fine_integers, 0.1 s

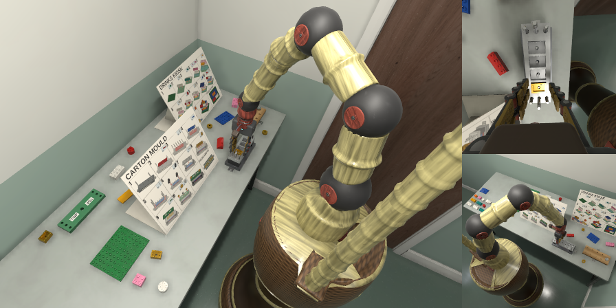R 462 -209 84, 0 0 -100, -99 -16 0, 47. Base. Camera 99 542 993, 31 -58 -75, -81 -58 11
46225,-20907,8365,23908,-20372,-25,4656,0,0,0

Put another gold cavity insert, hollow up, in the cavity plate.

46287,-20934,9573,23912,-20383,-34,4653,24,-10,0
